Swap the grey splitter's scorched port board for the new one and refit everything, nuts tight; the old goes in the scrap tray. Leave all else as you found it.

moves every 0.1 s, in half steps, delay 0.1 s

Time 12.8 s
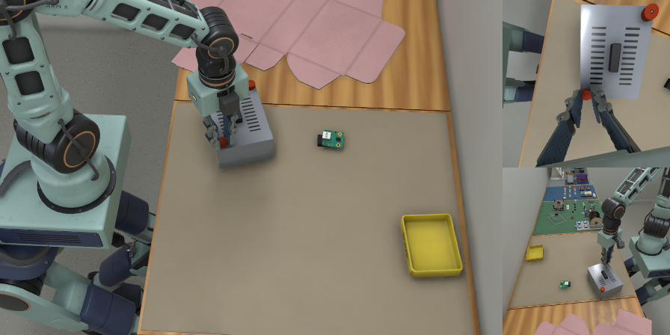C555 R479767460500600500582500557018e412646433

R500500500500586500500
R500500500500608500500
R500500500500612500500
R500500500500612500500
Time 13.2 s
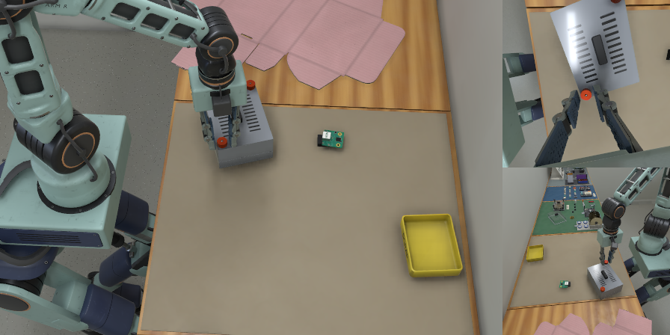C555 R479767460500600500600500499028e411646434

R500502500500612500500
R500500500500612500500
R500500500500612500500
R500500500500614500500
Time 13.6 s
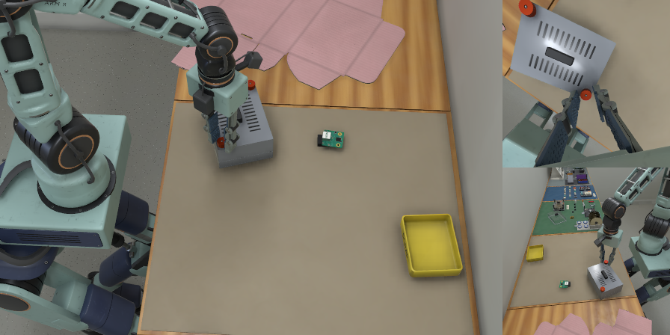C555 R479767460500600500566500425028e411646435

R500500500503614500500
R500500500502614499500
R500500500500614500500
R501500502500612500500
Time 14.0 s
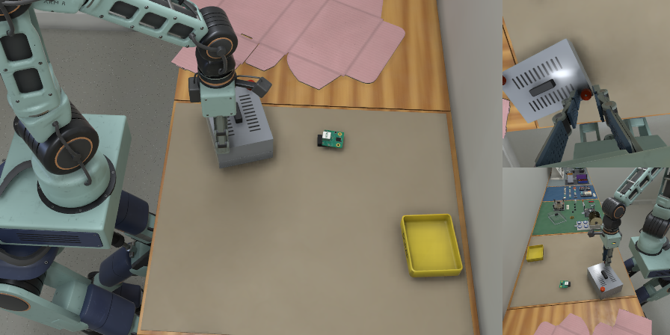C555 R479767460500600500486500401028e411646435

R500500500500610500500
R500500500500614500500
R500500500502614499500
R500500500502614499500e498502494
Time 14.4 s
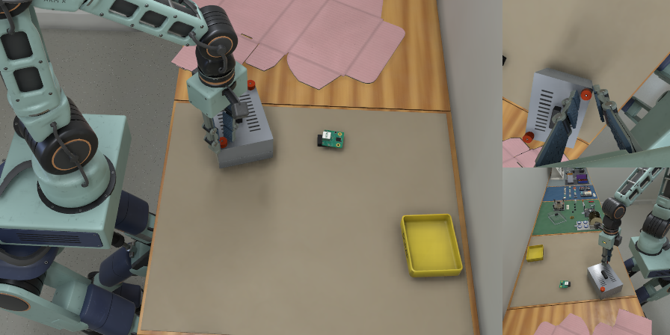C555 R479767460500600500417500444028e411646436

R500500500500608500472
R500500500500572500500
R500500500
R500500500500468500500
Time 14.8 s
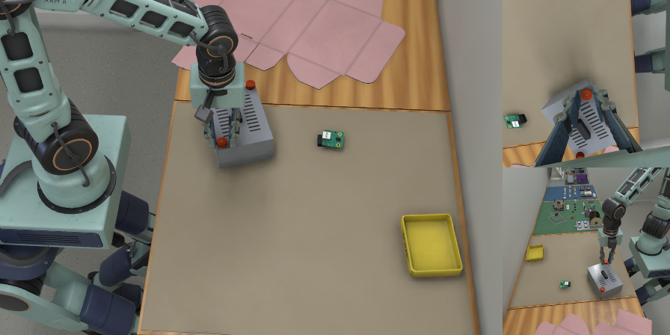C555 R479767460500600500400500504020e411647436

R500498500500416500500
R500498500500392500500
R500498500500386500500
R500498500500386500500
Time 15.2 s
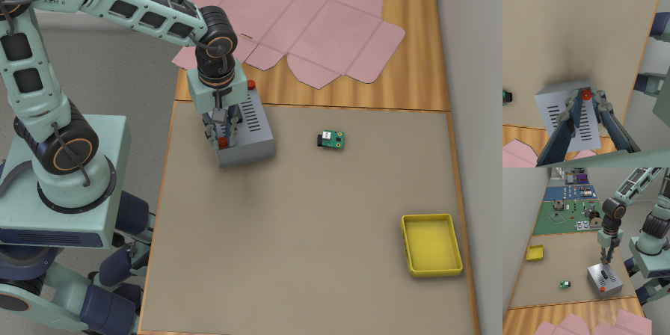C555 R479767460500600500422500437019e411647435

R500498500500388500500
R500498500500388500500
R500498500500386500500
R500498500500386500500
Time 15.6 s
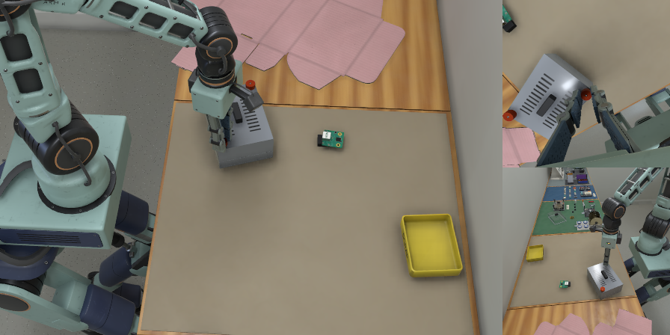C555 R479767460500600500484500401019e411647435

R500498500500386500500
R500498500500388500500
R500498500499388498500
R500498500499388498500
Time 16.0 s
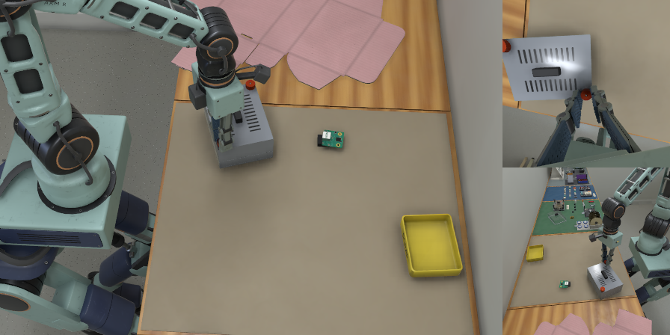C555 R479767460500600501564500423019e411647434

R500500500500386500500e504500492
R500500500498386501500
R500500500499388498500
R500500500500386500500
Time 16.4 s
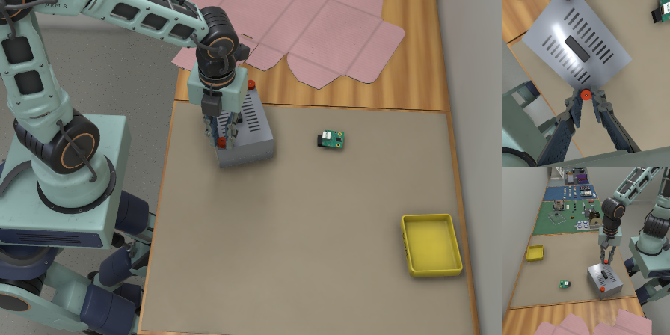C555 R479767460500600500600500497019e412647433

R500500500500394500500
R500500500500426500500
R500500500500462500500
R500500500500486500500
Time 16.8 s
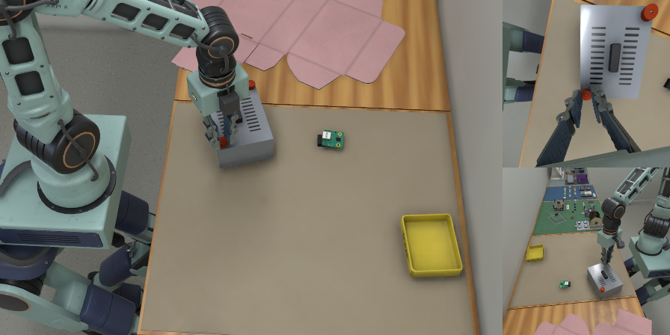C555 R479767460500600500581500559019e412647433

hold
hold
R500500500500548500510
R500500500500594500500
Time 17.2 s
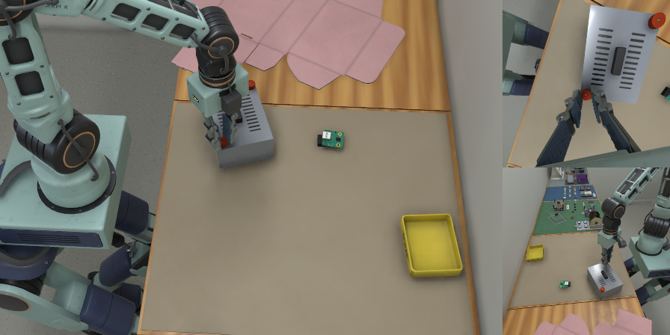C555 R479767460500600500582500557019e412647433

R500500500500612500500
R500500500500614500500
R498500501500612500500
R498500501500612500500
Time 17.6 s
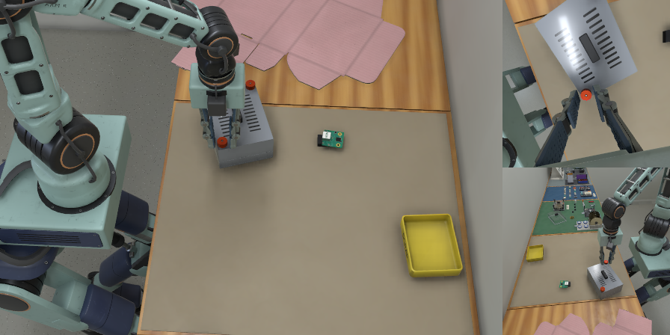C555 R479767460500600500598500478029e411647434

R500500500500614500500
R502500499501614502500
R500498500501612502500
R500498500500612500500
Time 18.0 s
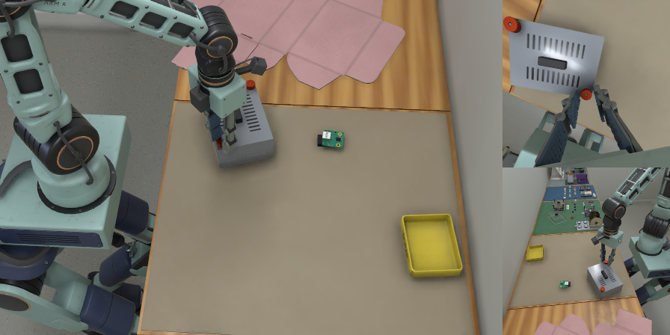C555 R479767460500600500548500413029e411647435

R500500500500614500500
R500502500500614500500
R500500500500612500500
R500500500500612500500
